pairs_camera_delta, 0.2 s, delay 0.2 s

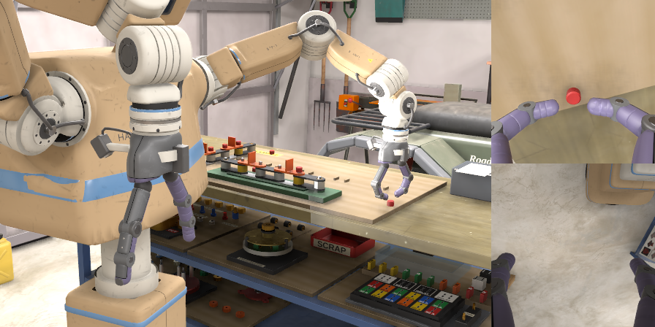R -106 105 749, -1 97 24, 41 -21 89, 126, tips 0 -74 146, 0 74 147. L 357 87 1505, -1 97 24, 81 -13 57, 28, tips 0 23 130, 0 -22 131. Base. Camera 469, 1 -97 -24

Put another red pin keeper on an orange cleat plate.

R: position x=+0 y=+0 z=+0 | L: position x=-1 y=+17 z=+4 rotation rx=+0.0 ry=+0.0 rz=-0.1 grip=-13 thumb thumb_x=+0 thumb_y=-6 thumb_z=+0 index index_x=+0 index_y=+8 index_z=+0 | base forward=+0 left=+0 turn_left=+0.0
